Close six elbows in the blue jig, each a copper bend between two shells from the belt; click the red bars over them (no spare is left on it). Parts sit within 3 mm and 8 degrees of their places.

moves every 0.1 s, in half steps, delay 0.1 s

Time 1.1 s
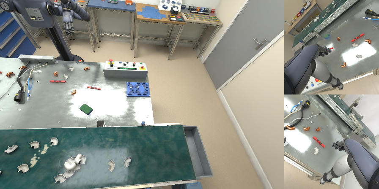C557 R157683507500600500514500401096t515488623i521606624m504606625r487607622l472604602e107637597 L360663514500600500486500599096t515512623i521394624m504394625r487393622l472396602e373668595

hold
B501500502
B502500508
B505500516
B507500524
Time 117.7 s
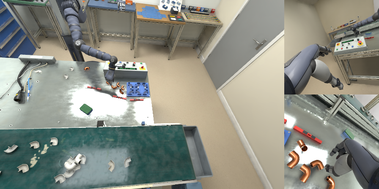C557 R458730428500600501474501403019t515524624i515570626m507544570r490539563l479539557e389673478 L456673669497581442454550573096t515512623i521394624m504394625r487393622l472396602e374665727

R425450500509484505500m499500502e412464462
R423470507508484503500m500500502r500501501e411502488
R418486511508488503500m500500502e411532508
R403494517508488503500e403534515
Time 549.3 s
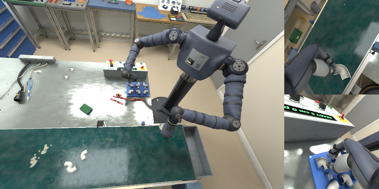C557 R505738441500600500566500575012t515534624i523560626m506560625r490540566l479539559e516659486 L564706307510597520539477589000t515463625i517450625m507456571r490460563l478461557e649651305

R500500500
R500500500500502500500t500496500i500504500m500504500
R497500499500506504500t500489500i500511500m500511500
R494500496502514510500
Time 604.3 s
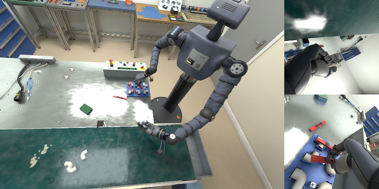C557 R523732429500600500400500494006t501537622i523554624m505562626r490543556l478542551e565676510 L521689313418465546526407476000t515464625i516442626m507456574r490460566l479460559e636675327

R421484497506500509500t521537482m498476487
R402486497506500509500t522537481i497487494m498476486
R391496497508500510500t523537481e440498475
R393518496508500510500t523538480
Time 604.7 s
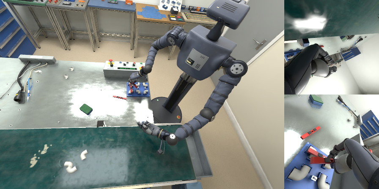C557 R506729429495600504400495494006t502537622i521554623m507561626r490543556l478542551e557676507 L521689313418465546526407476000t515464625i516442626m507456574r490460566l479460559e636675327

R400540497506500510500
R417554497506500510500t522539479
R436556498506500509500i498482492
R458542498503500507500i498480491m497479488
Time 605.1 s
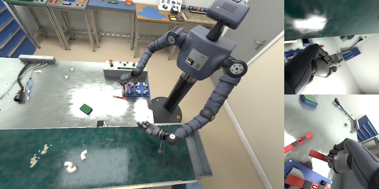C557 R484737428488599510401488493009t511535624i522558625m508560625r490543556l478542551e548678499 L521689313418465546526406476000t515464625i516442626m507456574r490460566l479460559e636675327

R476526499501500504500t505540479i499478490m497484491
R489512500501500502500t494536481i499476489m499490494
Rt487532483i498473487m499495497
Rt484533483m498495498
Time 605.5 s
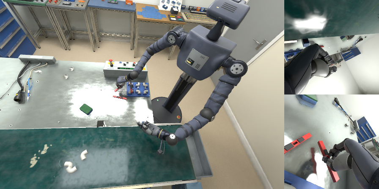C557 R477743428485598512401486493001t534539622i523561626m507549620r490543556l478542551e546681494 L521689313418465546526406476000t515464625i516442626m507456574r490460566l479460559e636675327

R502500499
Rt484533482
Rt483533482
R500508500
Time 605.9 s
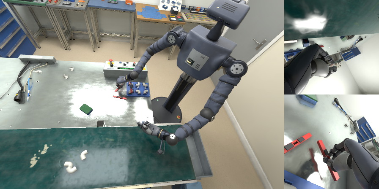C557 R477744428485598512401485493002t531539623i522562626m505550622r490543556l478542551e546681494 L521689313418465546526407476000t515464625i516442626m507456574r490460566l479460559e636675327

R500524500500502500500t482533482m500493496
R500530500t482534481
R502524499e500504494
R502516499t486535481i497474488m500487493
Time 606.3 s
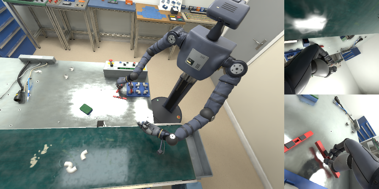C557 R477748428485598512401486494006t525537624i522562626m505555624r490543556l478542551e547682492 L521689313418465546526407476000t515464625i516442626m507456574r490460566l479460559e636675327

R501512502t493535481i497476488m500482490
R501510502t504517494i498490496m500488494
Rt513494505i500512505m500496498
R501508502t515489506i501516506m500498498
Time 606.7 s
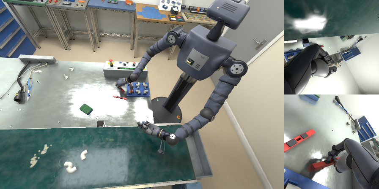C557 R477750428484598512401485494000t496548617i523546620m505562627r490543556l478542551e547683492 L521689313418465546526407476000t515464625i516442626m507456574r490460566l479460559e636675327

Rt513489505i501515504m499500498
R500502500t511491502i499509501m499503499
R502492499t511485503i499509500m500508500r500499502l500499501
R502478499t512481503i500506500m501508500r500500504l501497503
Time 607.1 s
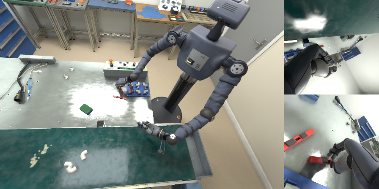C557 R477750428484598512401485494009t507539621i523564626m505562625r490543556l478542551e547682492 L521689313418465546526407476000t515464625i516442626m507456574r490460566l479460559e636675327

R502464499t508483502m501505500r500499503l501498505
R500458500t501495501i501500500r500498506
R500464500t497502500r500498505l500500502
R500476500r500499505l500500502
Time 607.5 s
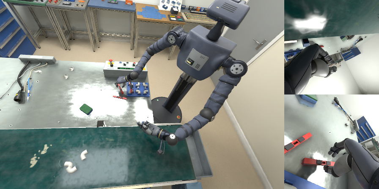C557 R477743428485598512401485494035t518520625i523570626m506569625r490541561l479539555e546681494 L521689313418465546526407476000t515464625i516442626m507456574r490460566l479460559e636675327

R500488500t498503500r500500502
Rr500500502l500500502
Rr500500501
Rl501500502
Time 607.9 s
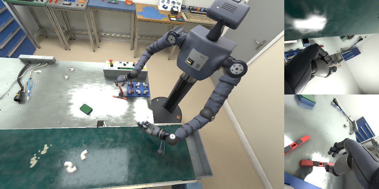C557 R477740428485598512401485494030t515524625i524569626m506569625r490540566l478539558e546680495 L521689313418465546526407476000t515464625i516442626m507456574r490460566l479460559e636675327

R500502500500496500500t500499500i500501500m500501500
R501502502497492497500
R500502504494482491500
R498504505493468488500e471454540
R498506505491460484500
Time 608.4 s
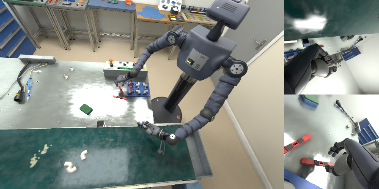C557 R477740428487599509402488487032t515523625i524570626m506570625r490540566l479539559e544677498 L521689313418465546526407476000t515464625i516442626m507456574r490460566l479460559e636675327

R498506505491458482500
R497504503493464483500
R499502503496476489500
R500500500498486494500
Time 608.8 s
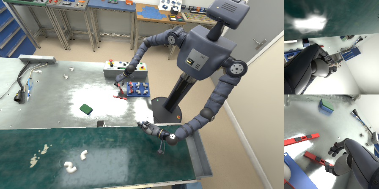C557 R477742429497600501409498459032t515523625i524570626m506570625r490540566l479539559e536665505 L521689313418465546526407476000t515464625i516442626m507456574r490460566l479460559e636675327

R501500502
hold
hold
hold
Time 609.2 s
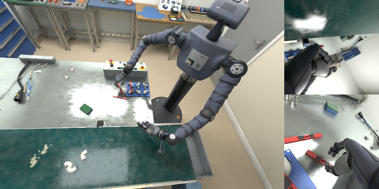C557 R477742429500600500412500453032t515523625i524570626m506570625r490540566l479539559e534662506 L521689313418465546526407476000t515464625i516442626m507456574r490460566l479460559e636675327

R504504494498504501500
R511510489498506501500
R510526492
R503538497500502500500
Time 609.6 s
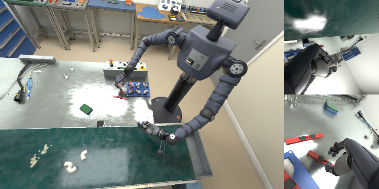C557 R478743428500600500410499456032t515523625i524570626m506570625r490540566l479539559e535664506 L521689313418465546526407476000t515464625i516442626m507456574r490460566l479460559e636675327

R500536500
R498524501
R500514500
R500510500t500506500i500495500m500496500
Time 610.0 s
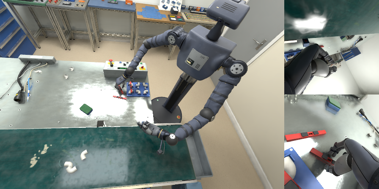C557 R478750428500600500410500456032t515523625i524570626m506570625r490540566l479539559e537669503 L521689313418465546526407476000t515464625i516442626m507456574r490460566l479460559e636675327

R502506499i500494500m500495500
Rt500506500i500494500m500495500
Rt500505500i500494500m500495500
Rt500505500i500494500m500495500
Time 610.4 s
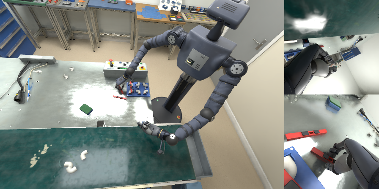C557 R478751428500600500410500456020t515530625i524564626m506565625r490540566l479539559e538670502 L521689313418465546526407476000t515464625i516442626m507456574r490460566l479460559e636675327

R500500500t500505500i500494500m500495500
Rt500501500i500498500m500495500
Rt501508497i499495498m500497498
R501498502t502525491i498488495m500491495r500500498l500500498
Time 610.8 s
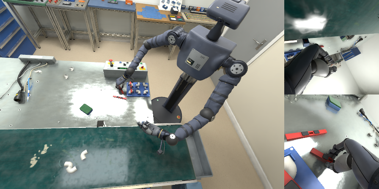C557 R478751428500600500410500456014t515532625i524560626m506560626r490540566l479539559e538670502 L521689313418465546526407476000t515464625i516442626m507456574r490460566l479460559e636675327

R503480501t505538482i496481492m499485492r500500497
R509454501500504500500t506541478i496479490m499482490r500500497l501500497
R530430501500512500500i496478490m499481490r500500497
R556418501500520500500t506539479r500500497l501501497e514476535
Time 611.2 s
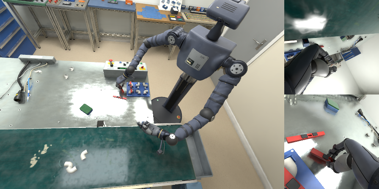C557 R480745428500600500409500459010t515535624i526558625m508560625r490540563l479539557e538668504 L521689313418465546526407476000t515464625i516442626m507456574r490460566l479460559e636675327

R581422502500524500500i493480492r500500497
R596436502500526500500t509540478i492482492m496480489r500500497l500500498
R609464503502526499500t512540478i491484492r500500497l500500498
R616492503501524497500
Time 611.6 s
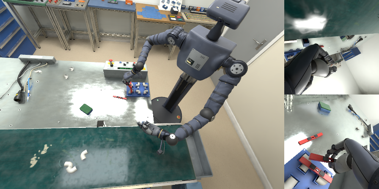C557 R498729428499600499403499476008t508535624i527555625m504561625r490540560l479540554e544665511 L521689313418465546526407476000t515464625i516442626m507456574r490460566l479460559e636675327

R607510502499522498500t516540478i494480490r500501498l500501498
R591518500500520500500e565536491
R565516500502514499500t511540478i496475489m504484492l500501499
R539510500502508499500t504539478i497474488m504487493r499501499
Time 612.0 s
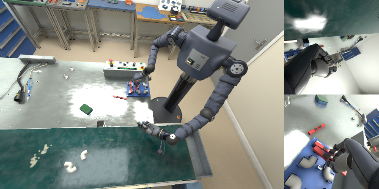C557 R520731429499600499400499492008t521535624i522561626m501555623r491541557l479541551e560673511 L521689313418465546526407476000t515464625i516442626m507456574r490460566l479460559e636675327

R517506500t500539479m504489495l500501499
R504502500
Rt498539479m501488494r500502499
hold
